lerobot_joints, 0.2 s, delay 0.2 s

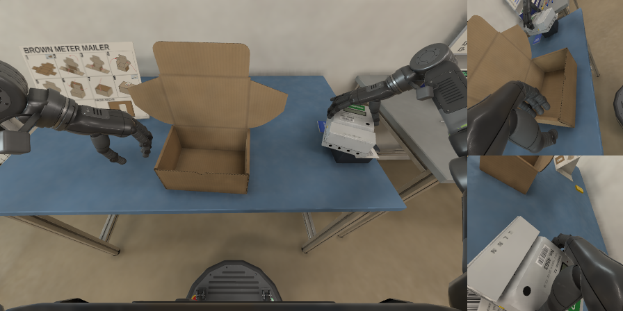R joints 74 48 -51 50 95 -90 -69, 561 -405 992, -2 -6 -100, 38 92 -7, 96, tips 10 -24 117, 20 118 116, 4 120 118, -15 116 114, -39 125 84. L joints 53 72 -30 127 101 -78 -10, 345 236 1072, 0 0 -100, -50 87 0, 35, tips 15 -22 124, 21 -72 125, 4 -72 125, -13 -72 122, -28 -75 109. Torso joints 317. Base. Head 0 50. Camera 80 0 1402, 62 0 -78, 0 -100 0
{"right_j1.pos": 74.5, "right_j2.pos": 47.5, "right_j3.pos": -51.2, "right_j4.pos": 49.9, "right_j5.pos": 95.3, "right_j6.pos": -90.1, "right_j7.pos": -69.0, "right_grip.pos": 100, "right_thumb_x.pos": 10.0, "right_thumb_y.pos": -23.9, "right_thumb_z.pos": 117.2, "right_index_x.pos": 19.8, "right_index_y.pos": 117.9, "right_index_z.pos": 115.5, "right_middle_x.pos": 3.8, "right_middle_y.pos": 120.2, "right_middle_z.pos": 118.4, "right_ring_x.pos": -15.4, "right_ring_y.pos": 116.1, "right_ring_z.pos": 113.8, "right_little_x.pos": -38.6, "right_little_y.pos": 124.6, "right_little_z.pos": 83.7, "left_j1.pos": 52.5, "left_j2.pos": 72.1, "left_j3.pos": -30.3, "left_j4.pos": 127.2, "left_j5.pos": 100.7, "left_j6.pos": -78.0, "left_j7.pos": -9.5, "left_grip.pos": 36, "left_thumb_x.pos": 15.1, "left_thumb_y.pos": -21.9, "left_thumb_z.pos": 124.2, "left_index_x.pos": 21.2, "left_index_y.pos": -72.0, "left_index_z.pos": 125.4, "left_middle_x.pos": 4.3, "left_middle_y.pos": -71.6, "left_middle_z.pos": 125.5, "left_ring_x.pos": -12.6, "left_ring_y.pos": -72.5, "left_ring_z.pos": 121.9, "left_little_x.pos": -27.5, "left_little_y.pos": -74.7, "left_little_z.pos": 109.4, "t1.pos": 317.2, "forward.pos": 0.0, "left.pos": 0.0, "turn_left.pos": 0.0, "pan.pos": 0.1, "tilt.pos": 49.9}

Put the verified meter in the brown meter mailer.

{"right_j1.pos": 74.2, "right_j2.pos": 47.6, "right_j3.pos": -51.2, "right_j4.pos": 50.0, "right_j5.pos": 95.3, "right_j6.pos": -90.0, "right_j7.pos": -68.9, "right_grip.pos": 100, "right_thumb_x.pos": 9.7, "right_thumb_y.pos": -23.6, "right_thumb_z.pos": 117.3, "right_index_x.pos": 24.0, "right_index_y.pos": 130.6, "right_index_z.pos": 108.2, "right_middle_x.pos": 3.7, "right_middle_y.pos": 123.7, "right_middle_z.pos": 120.8, "right_ring_x.pos": -15.7, "right_ring_y.pos": 128.7, "right_ring_z.pos": 108.2, "right_little_x.pos": -39.1, "right_little_y.pos": 125.0, "right_little_z.pos": 83.3, "left_j1.pos": 52.6, "left_j2.pos": 72.1, "left_j3.pos": -30.3, "left_j4.pos": 127.2, "left_j5.pos": 100.7, "left_j6.pos": -78.0, "left_j7.pos": -9.5, "left_grip.pos": 37, "left_thumb_x.pos": 15.3, "left_thumb_y.pos": -22.1, "left_thumb_z.pos": 124.3, "left_index_x.pos": 21.2, "left_index_y.pos": -72.6, "left_index_z.pos": 125.4, "left_middle_x.pos": 3.9, "left_middle_y.pos": -72.2, "left_middle_z.pos": 125.5, "left_ring_x.pos": -12.6, "left_ring_y.pos": -72.5, "left_ring_z.pos": 122.0, "left_little_x.pos": -26.9, "left_little_y.pos": -73.8, "left_little_z.pos": 108.6, "t1.pos": 317.1, "forward.pos": 0.0, "left.pos": 0.1, "turn_left.pos": 0.0, "pan.pos": 0.1, "tilt.pos": 49.9}
